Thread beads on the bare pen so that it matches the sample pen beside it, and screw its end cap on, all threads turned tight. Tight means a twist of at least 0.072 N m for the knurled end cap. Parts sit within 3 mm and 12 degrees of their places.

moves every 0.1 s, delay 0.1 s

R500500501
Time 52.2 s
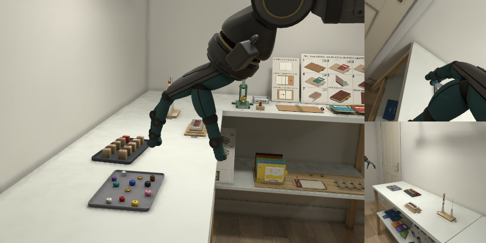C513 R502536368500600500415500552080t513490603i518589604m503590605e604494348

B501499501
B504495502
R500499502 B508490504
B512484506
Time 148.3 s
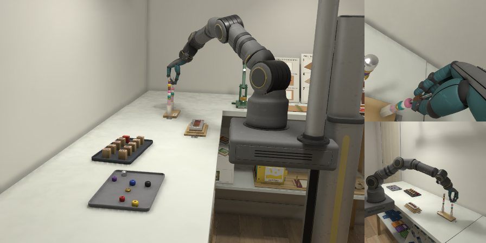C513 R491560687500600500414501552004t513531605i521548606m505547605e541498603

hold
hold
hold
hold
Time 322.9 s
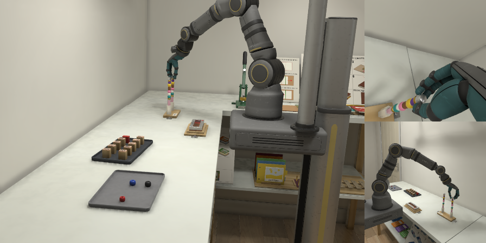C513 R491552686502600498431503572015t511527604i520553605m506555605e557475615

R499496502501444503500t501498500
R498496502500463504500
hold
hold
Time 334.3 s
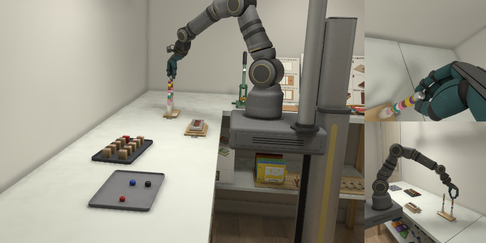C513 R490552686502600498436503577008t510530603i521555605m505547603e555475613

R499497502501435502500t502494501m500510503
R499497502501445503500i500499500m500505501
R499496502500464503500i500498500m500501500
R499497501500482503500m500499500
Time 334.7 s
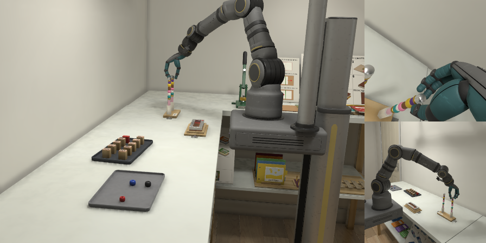C513 R490551686502600500405501532018t512525604i520556605m505556605e561478624

hold
hold
R500501500
hold
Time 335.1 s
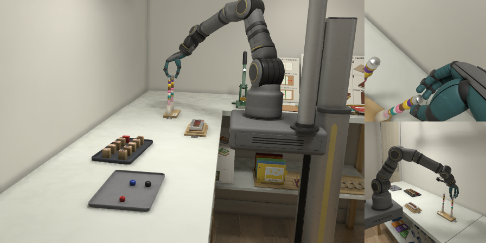C513 R490551687499600500402500522018t512524604i520555605m505555605e562479625

Rm500499500
R500500499t500505500i500496500m500495500
R500500499500501499500m500495500
R500500498i500496500m500495500
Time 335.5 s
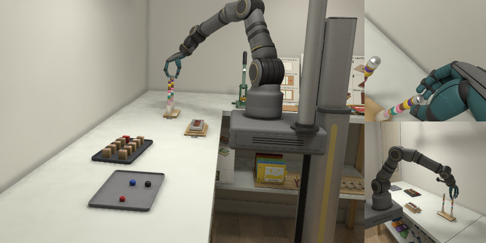C513 R490551686500600500402500522014t512526604i520553605m505552606e562479625

R500500499500501499500t500504500i500496500m500494500
Rt500504500i500496500m500494500
R500500500500501500500t500499500i500495500m500499499
R501500500500506500500t501504499i499499500m500498499
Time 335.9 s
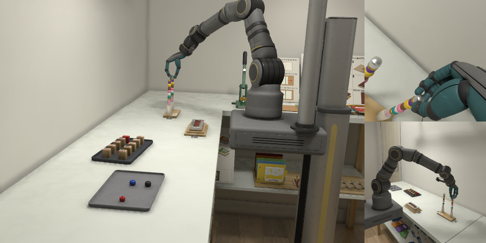C513 R490551686500600500403500523007t512528605i521549606m505547606e562479625

R501500500500513500500t501511496i499497498m500495497
R501500500500527500500t502516494i498496498m499493497
R501501500500541499500t501512496i499496498m499494497
R500500499500552499500
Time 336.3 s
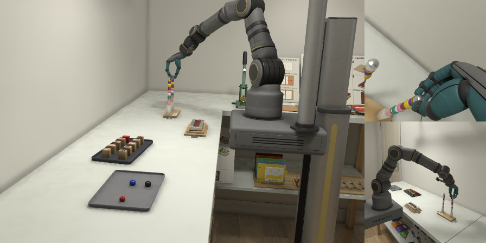C513 R491551686501600499408501540004t512531604i520549605m505547605e561476620

R499500499500556500500t502511496i499494498m500493497
R498499499501558501500t504513495m500491496
R498499500501561501500t505514495i498494498
R498497501502557500500i498492497
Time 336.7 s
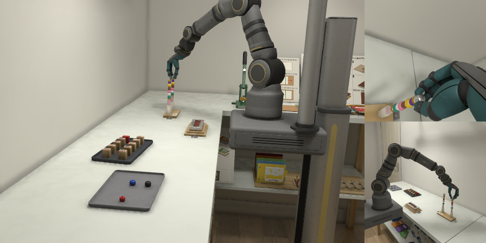C513 R491552686501600498447503585002t509532603i520549605m505546605e552475610

R498497502503542500500t507513496
hold
Rt509512496i498490496m500497499
Rt507507498i498491497
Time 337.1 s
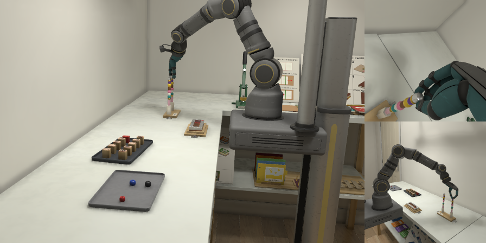C513 R490551686500600500488500599000t510534603i521550605m505541603e546477606

Rt506503500i498493498m500501501
Rt506502499
Rt504502500i499496499
Rt501502499i500499499
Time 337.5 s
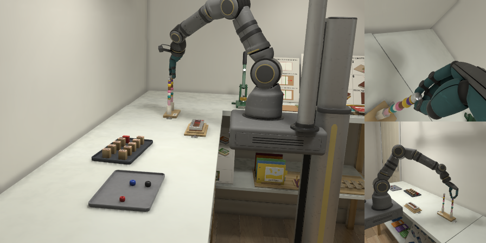C513 R490551686500600500489500599001t511532604i520550605m505542604e545477606

R498500499500493500500t500501500i501501500
R498500499499475500500t500500499i500502500m500501500
R499501499499457500500t500499500i500502500m500502500
R501500501500446500500t500498500i500502500m500503500
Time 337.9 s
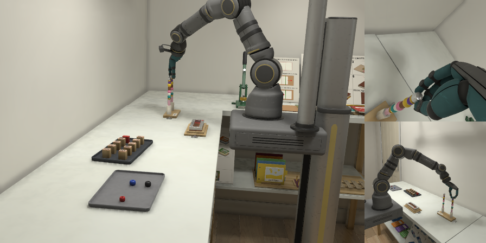C513 R490551686501600499476501597003t510532604i521553606m505543604e549476608

R501499501501443500500t501494500i500504499m500510500
R501498502501441500500t502494500i499504499m501513501
R500498502501437501500t502495501m501513502
R499497502500439502500i499501500
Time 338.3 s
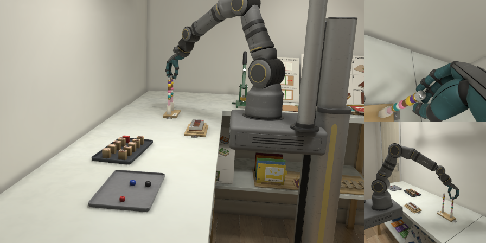C513 R490552686503600499424503565015t511527604i521557605m505553604e558476617

R499496502500455503500t501498501i500498501m500501501
Rt501499500m500498500
Ri500497500
hold
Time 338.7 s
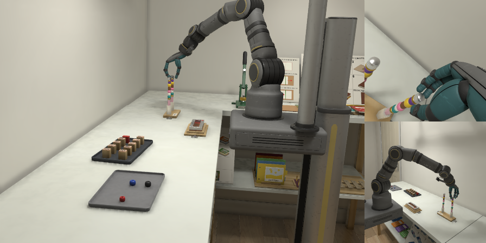C513 R490551686501600500403501523018t512524605i520556606m506556605e562479625

hold
hold
R499500500500500501500t500503500i500496500m500496500
R498500499500501501500t500504500i500495500m500495500
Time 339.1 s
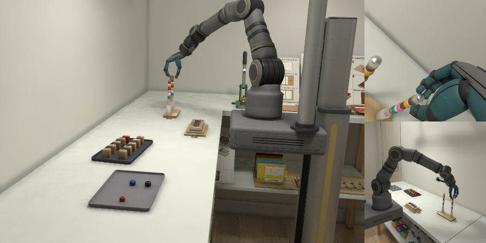C513 R490551687501600500402501522017t513525604i520554605m506554605e562479625

Rt500504500i500495500
Rt500504500i500495500m500495500
R499500500500501500500t500504500i500495500m500495500
R500500500500502500500t500499500m500495500
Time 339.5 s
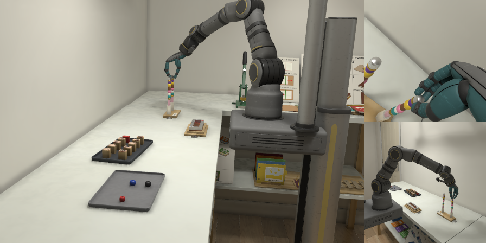C513 R490551686500600500403500523007t513528605i520548606m506549605e562479625

R501500500500509500500t500503499i499498499m499499499
R502500500499518500500t501510497i499496498m499497498
R502500500499533500500t502517494i498495497m499496497
R501500500499546499500t502517494i498493497m500494497
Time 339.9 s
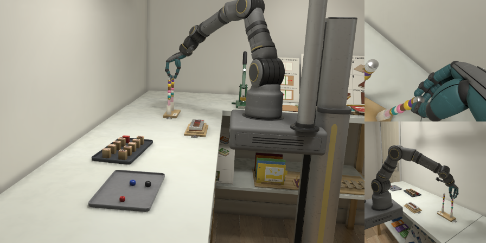C513 R491551686500600499408500539005t512530604i520547605m505548605e561477621

R499500499500554500500i498492497
R498499499501557500500m500492497
R498499500501559501500t505514495
R498498501501561500500t507514495i499494498m499491496
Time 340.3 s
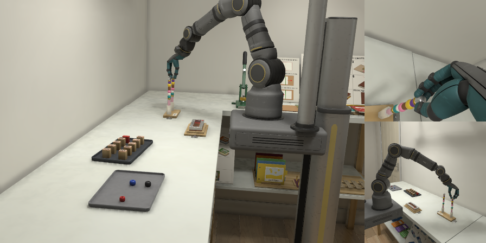C513 R490551686500600498446502584003t508531603i520545604m506550606e554475611

R499498502502552500500
R499498502503534500500t510515495m499489494
R500498501
hold
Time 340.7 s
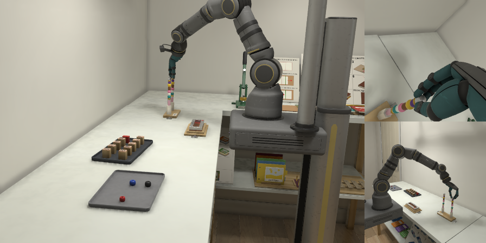C513 R490551686499600500487500599003t510531604i520545605m506549605e546477606

hold
R500499500500501499500
hold
hold
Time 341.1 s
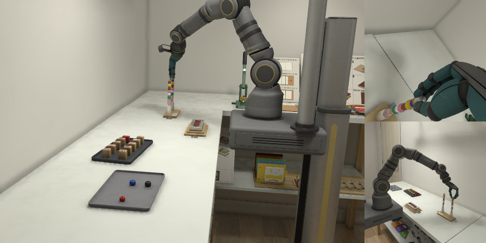C513 R490551686500600500489500599003t510531604i520545605m507549605e545477606

Rt508513495m498490495
Rt504507498i499497499m499495498
R501499500500496500500t499500500i500501500m501500500
R501499500499480500500t499499500m501501500
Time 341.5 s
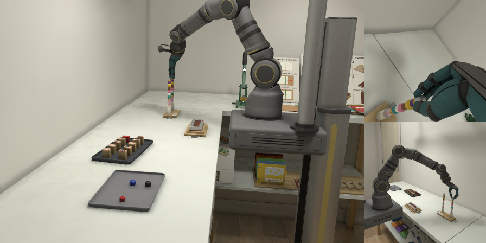C513 R490551686500600500488500599005t511530604i520546605m506550606e545477606

R502500500499462500500t500498500i500502500m500501500
R502500500500449500500t501498500i500502500m500502500
R501499501501444501500t501497500i500503500m500503500
R501499502501442501500t501495500i500507500m500504499
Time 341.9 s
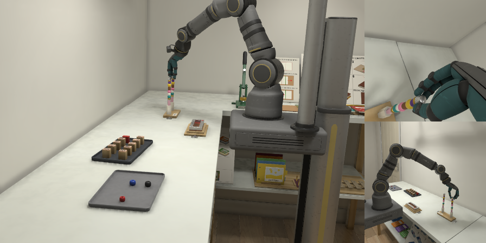C513 R491552686501600498445502584010t510528604i521549605m507553606e554475611

R500498503501438501500t502496500i500507500m499502499
R499497503501436502500t502498500i499505500m499501500e526514545
R498496502501449503500i499502500
hold
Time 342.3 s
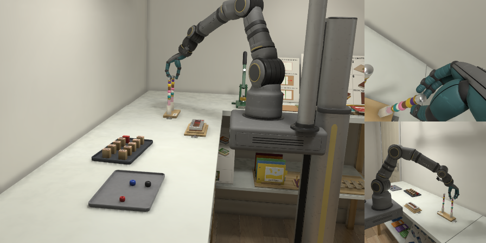C513 R491552687502600500406502534018t512524604i520555605m506555605e561478623

R499497500500486503500i500499500
hold
hold
hold
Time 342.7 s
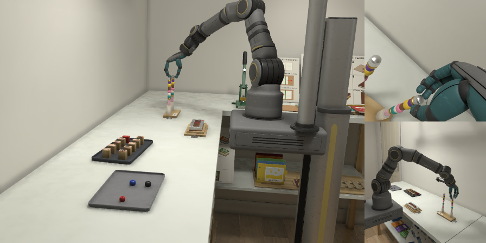C513 R491551687499600500402500522017t512524604i520555605m506555605e563479626

R500500500t500501501i500499501m500497500
R501500499500501499500t500504501i500496501m500495500
Ri500495500m500495500
Rt500506500i500493500m500494500
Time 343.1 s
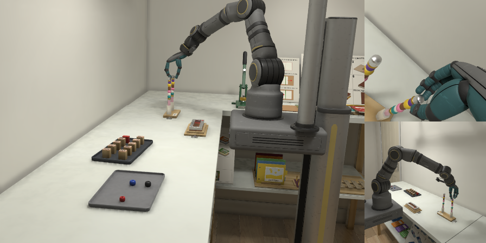C513 R491551687500600500403500522011t513527605i520552606m506551605e563479625

R500500500500501500500t500506500i500493500m500494500
R499500500500503500500t500506500i500493500m500499500
R499500500500509500500t501508497i499496498m499497498
R499500499500518500500t502516494i498493496m499493496
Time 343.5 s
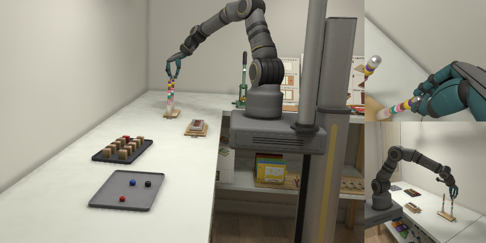C513 R491551687500600500403500526006t512529606i521547607m506549606e563478625

R499500499500532499500t502519492i498492495m499491495
R499500499500545499500t502514495i498493497m500493497
R499499499500554500500t502514495
R498499499500557501500t504515494i498492497m499491496
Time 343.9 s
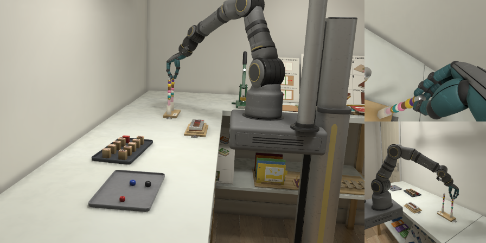C513 R491551686502600499422502563003t510532604i520547605m506549606e559475616

R498498500501554501500t506517492i498491496m499489494
R498498500502539501500t508518492m499487493
R499497501
R500497501502510500500t510515494
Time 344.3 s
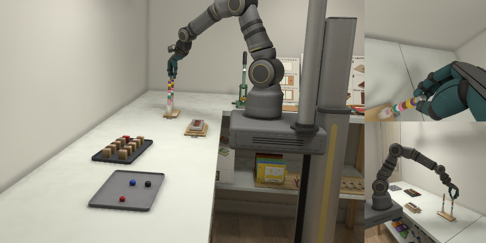C513 R490551686500600499459501591001t508534603i521546605m506550606e552475609

hold
hold
R500498500t511516493m498486493
hold
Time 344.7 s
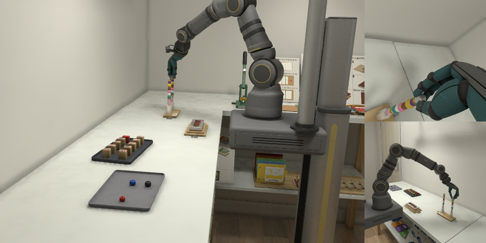C513 R490551686500600500462500592001t508534603i521546605m506550606e551475608

Rt512516493i497492496
hold
hold
R501497501
hold
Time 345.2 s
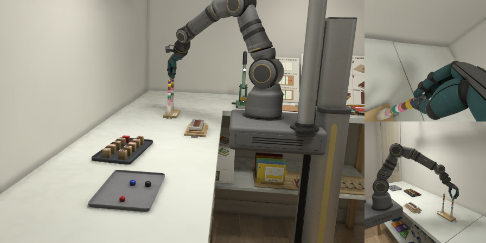C513 R490551686500600500462500592001t515533603i521545604m505550606e551475608

hold
R501497501t503515494i497493497
Rt499506498i499498499m500494497
Rt495496502i501502501m500502501
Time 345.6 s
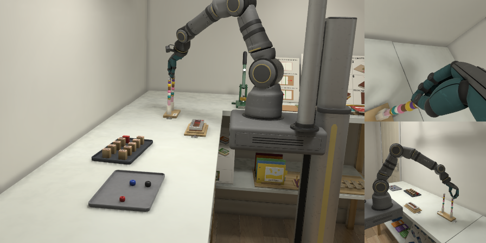C513 R490551687500600500462500592000t520537602i520543603m505547605e551475608

Rt495494502i501503501m500504501
Rt495494501i501504500m500504500
Rt496494500i501504500m500503500
R501500500t497495500i501504500m500504500
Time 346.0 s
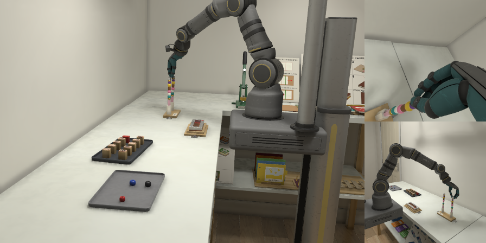C513 R490550686500600500462500593005t517531604i521547604m505552606e551475608

Rt496490500i500509501m500506500
Rt497491501
Ri499507501
Rt499499501i499502501m501500500
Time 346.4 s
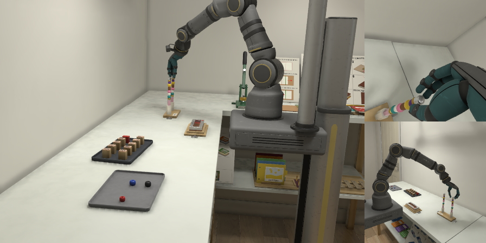C513 R490550686500600500462500593022t514521604i521556605m505558606e551475608

R500493500t499496501i499505501m501503500
R500483500t499500500i500502500m501500500
R505474495t499495500i500506500m500505500
R514468487t500491500i500509500m500509500
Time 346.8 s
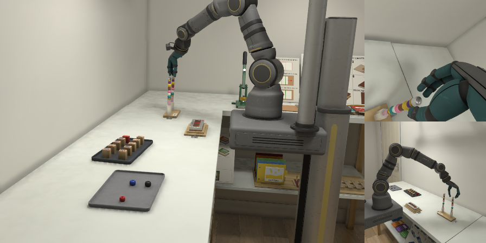C513 R491546686500600500462500593026t513520605i520559605m506559606e553474607

R524470478i500509500
R533477471
R534484470
R530490473
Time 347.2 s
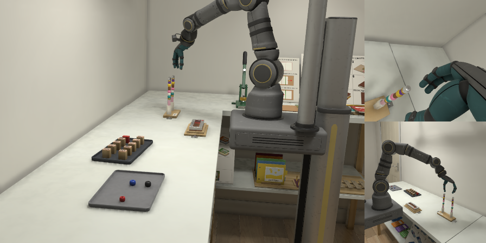C513 R501538677500600501462499593043t513511605i520568605m506568606e564470600

R521494481
R512497489
hold
hold
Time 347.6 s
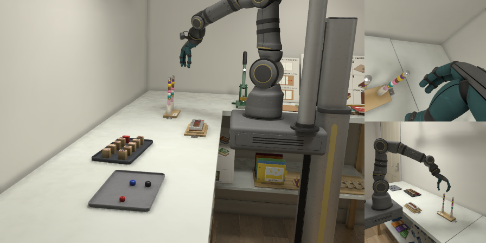C513 R505537674500600500462500593044t513511605i520568605m506568606e571469597

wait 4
R499501501
hold
hold
hold
